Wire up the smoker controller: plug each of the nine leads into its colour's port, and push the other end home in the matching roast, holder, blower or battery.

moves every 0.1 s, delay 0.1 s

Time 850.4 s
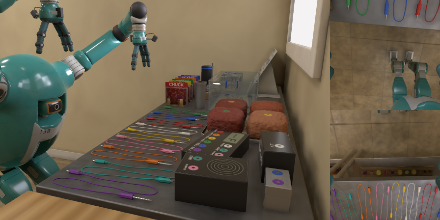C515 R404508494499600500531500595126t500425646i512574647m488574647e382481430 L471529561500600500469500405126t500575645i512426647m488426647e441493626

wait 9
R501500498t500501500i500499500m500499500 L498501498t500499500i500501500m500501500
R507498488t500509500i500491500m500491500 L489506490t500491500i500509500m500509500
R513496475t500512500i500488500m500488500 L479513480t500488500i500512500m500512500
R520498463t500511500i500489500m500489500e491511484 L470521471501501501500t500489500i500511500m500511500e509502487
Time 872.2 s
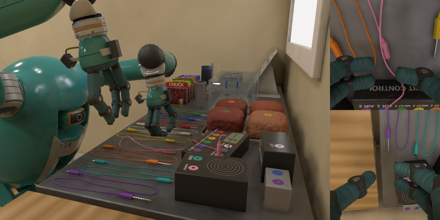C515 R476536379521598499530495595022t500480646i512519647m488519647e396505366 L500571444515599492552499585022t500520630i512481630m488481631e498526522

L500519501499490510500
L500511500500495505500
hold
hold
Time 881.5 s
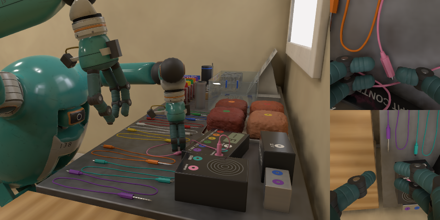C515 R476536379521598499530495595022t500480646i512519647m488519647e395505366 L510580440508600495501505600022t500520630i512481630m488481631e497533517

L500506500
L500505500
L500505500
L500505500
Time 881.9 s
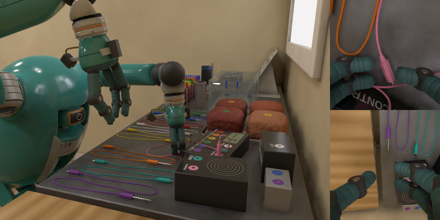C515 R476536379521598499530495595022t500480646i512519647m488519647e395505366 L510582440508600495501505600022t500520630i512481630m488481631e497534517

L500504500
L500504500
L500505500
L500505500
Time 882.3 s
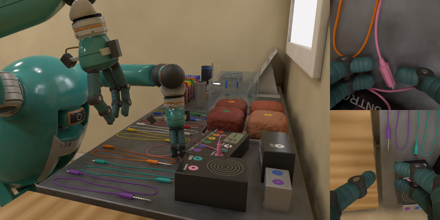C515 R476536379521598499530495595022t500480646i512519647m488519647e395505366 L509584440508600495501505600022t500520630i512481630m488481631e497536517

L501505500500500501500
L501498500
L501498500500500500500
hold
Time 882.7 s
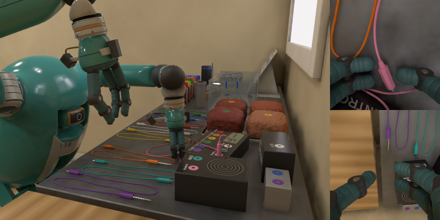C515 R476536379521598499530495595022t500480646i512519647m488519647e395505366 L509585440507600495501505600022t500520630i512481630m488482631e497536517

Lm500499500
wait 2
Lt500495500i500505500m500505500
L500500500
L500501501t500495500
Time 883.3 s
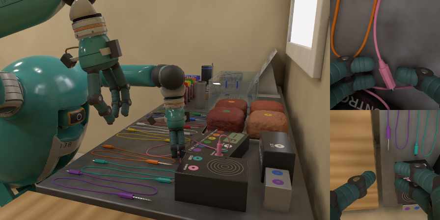C515 R476536379521598499530495595022t500480646i512519647m488519647e395505366 L510585440508600495501505600021t500520630i512481630m488482631e498536518

L500501501t500496500i500505500m500505500
Li500505500m500505500
Lt500497500i500505500m500505500
Lt500496500i500505500m500505500
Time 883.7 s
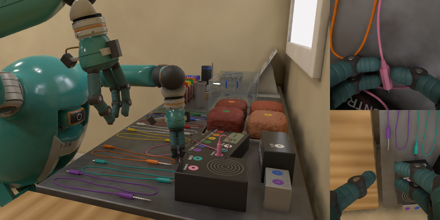C515 R476536379521598499530495595022t500480646i512519647m488519647e395505366 L510585440508600495501505600010t500514630i512487631m488488631e498536518

Lt500501500i500499500m500502500
Lt500493495i500506497m500506497
Lt500485489i500513492m500513492
Lt500479484i500518489m500517488
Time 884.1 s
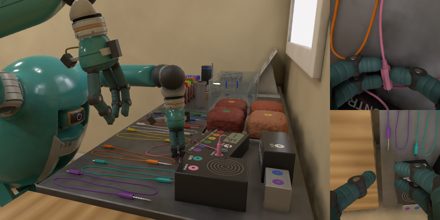C515 R476536379521598499530495595022t500480646i512519647m488519647e395505366 L510585440508600495501505600005t500513629i512490630m488491631e498536518

Lm500517489
hold
L500497499
L500487496500502499500t500480485
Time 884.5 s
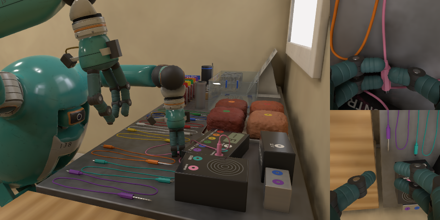C515 R476536379521598499530495595022t500480646i512519647m488519647e395505366 L510585440508600495501505600003t500512629i512492629m488491630e498536518

L500477493500506496500i500516490m500518489
L500476489501512491500
L500480486502518487500
L499485485503521485500
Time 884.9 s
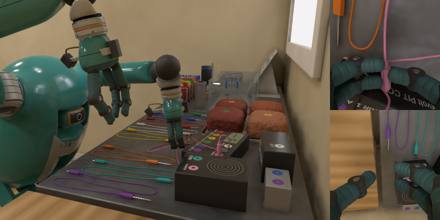C515 R476536379521598499530495595022t500480646i512519647m488519647e395505366 L510576437516599494515503599003t500512629i512492630m488491631e496531515

L499487485503522484500
L499489485504523484500
L499490486505523484500
L499491487506522484500e494486494
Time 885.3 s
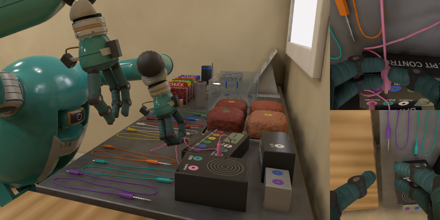C515 R476536379521598499530495595022t500480646i512519647m488519647e395505366 L510571431535593491543492590003t500512629i512492630m488491631e493526510

L499492488506522484500
L499493489507521485500
L500493489509521485500
L500493488509521484500
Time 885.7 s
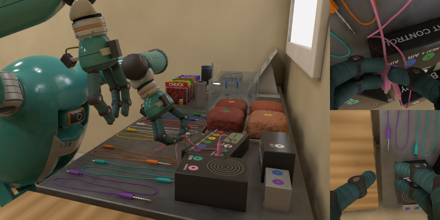C515 R476536379521598499530495595022t500480646i512519647m488519647e395505366 L510567425554583485568468566003t500512629i512492630m488491631e491521508

L499493489509520483500
L499494490511520483500
L500494490511520484500
L500495490511519484500
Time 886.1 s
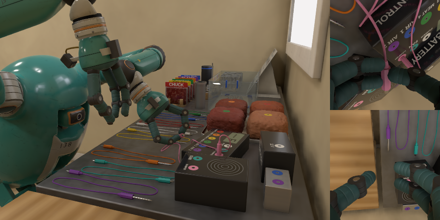C515 R476536379521598499530495595022t500480646i512519647m488519647e395505366 L510563419568570478572441536003t500512629i512492630m488491631e489518506

L500494490512519483500
L500494490513518483500
L500495490513518483500e493489495
L500495490513517482500
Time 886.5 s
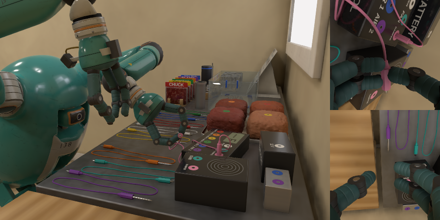C515 R476536379521598499530495595022t500480646i512519647m488519647e395505366 L511561415576558470562422507003t500512629i512492630m488491631e487514504

L500495490513517482500
L500495489514517483500
L501495489514516482500
L501495490514515482500
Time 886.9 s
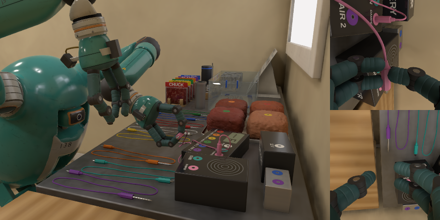C515 R476536379521598499530495595022t500480646i512519647m488519647e395505366 L511558410581542459533410472003t500512629i512492630m488491631e484510503

L500495490515515482500
L501495489515514481500
L501495488514514481500
L501496488515514481500
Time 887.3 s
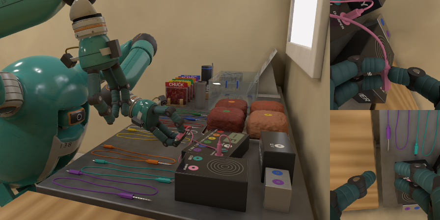C515 R476536379521598499530495595022t500480646i512519647m488519647e395505366 L511555405581531450502413450003t500512629i512492630m488491631e481507501

L501496488515513481500
L502495488515513480500e490491494
L503495487515512480500
L502496486515512480500
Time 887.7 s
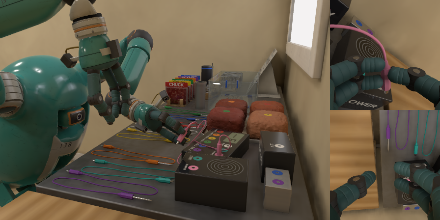C515 R476536379521598499530495595022t500480646i512519647m488519647e395505366 L512553399577518438462435434003t500512629i512492630m488491631e478504499

L503497485515512480500
L504499484515511480500e498505495
L504500482514511480500e501510495
L506504482513510481500
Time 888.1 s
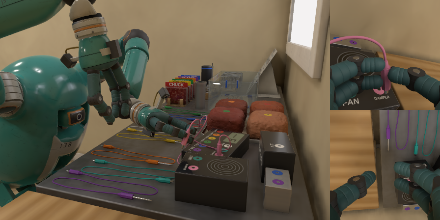C515 R476536379521598499530495595022t500480646i512519647m488519647e395505366 L513552393571512430438463431003t500512629i512492630m488491631e475504496

L506507483512509482500e500513493
L506510486509507485500e505518496
L507511491507505490500e504516495
L504507495504503495500
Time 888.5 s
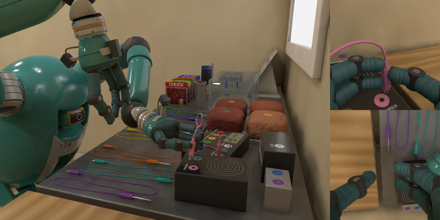C515 R476536379521598499530495595022t500480646i512519647m488519647e395505366 L516555385563507423423496437003t500512629i512492630m488491631e475510493

hold
hold
hold
hold
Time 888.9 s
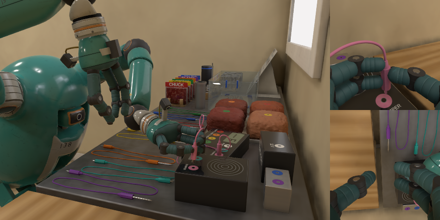C515 R476536379521598499530495595022t500480646i512519647m488519647e395505366 L517556384562507422422500438003t500512629i512492630m488491631e476512493

hold
hold
L500500500500500499500
L500501500502500496500
L499503501503500493500
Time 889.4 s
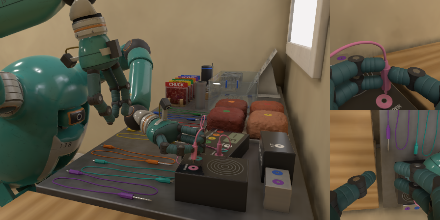C515 R476536379521598499530495595022t500480646i512519647m488519647e395505366 L517556384562506422422501438003t500512629i512492630m488491631e476512493

L499504501502500495500
L499506500501500498500
L500506500
L500506500
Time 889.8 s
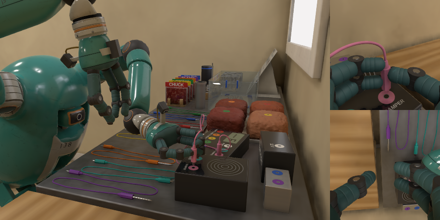C515 R476536379521598499530495595022t500480646i512519647m488519647e395505366 L516558384562505422422508438003t500512629i512492630m488491631e475512492

L500506500
L500506500
hold
hold
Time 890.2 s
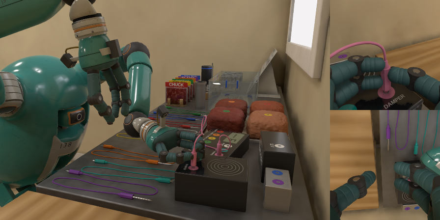C515 R476536379521598499530495595022t500480646i512519647m488519647e395505366 L516560384562504422422508438003t500512629i512492630m488491631e475514491

hold
L500503500
L500507500
L500511501501500501500
L499514501502500501500
L499517501502500502500
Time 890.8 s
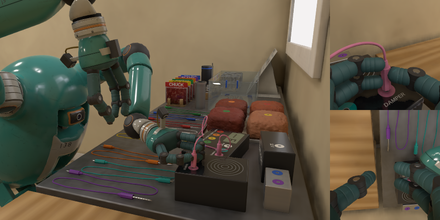C515 R476536379521598499530495595022t500480646i512519647m488519647e395505366 L516560384563504422422507438003t500512629i512492630m488491631e475515491

L499519502503500502500
L499523502
L499524502
L499523502
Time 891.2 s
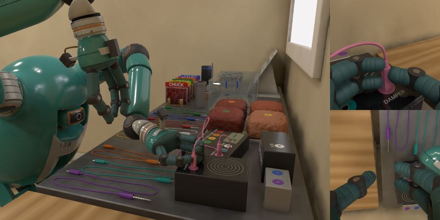C515 R476535379521598499530495595022t500480646i512519647m488519647e395505366 L516561384563504423422508437003t500512629i512492630m488491631e475516491

L499518501
L500513501502501502500
L500507500500501501500
L500502500
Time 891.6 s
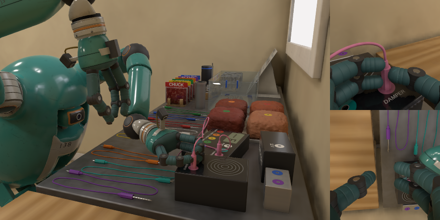C515 R476536379521598499530495595022t500480646i512519647m488519647e395505366 L516561384563505422422508437003t500512629i512492630m488491631e475516491

L500501500500500500500
hold
hold
Lt500482486i500514491m500516489
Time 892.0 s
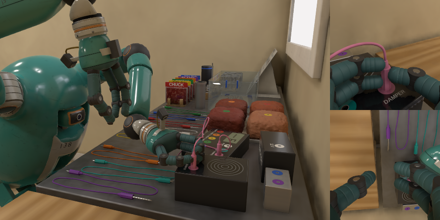C515 R476536379521598499530495595022t500480646i512519647m488519647e395505366 L516561384563505422422508438003t500512629i512492630m488491631e475515491

Lt500492493i500504496m500506495
Lt500504499i500493500m500494499
Lt500509501i500489501m500490500
Lt500510502i500488501m500489500
Lt500507501i500492501
L500499500t500502500i500497500m500497500
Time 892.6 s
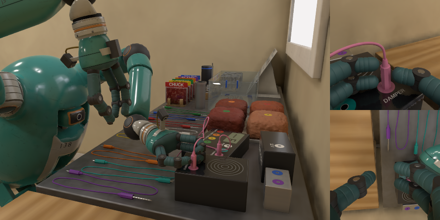C515 R476536379521598499530495595022t500480646i512519647m488519647e395505366 L516562384563505422422508438014t500516629i512486630m488485630e475516491

hold
L498498503
L493496509
L487488517
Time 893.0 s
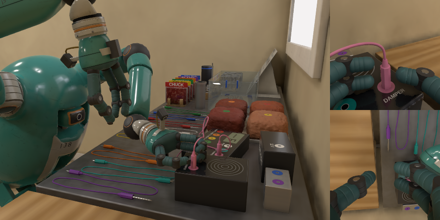C515 R476536379521598499530495595022t500480646i512519647m488519647e395505366 L516562385563505422422508438023t500521630i512480630m488480630e475515491

L482477523e505472518
L479475524e508474522
L477483524499501501500
L477494522497506503500
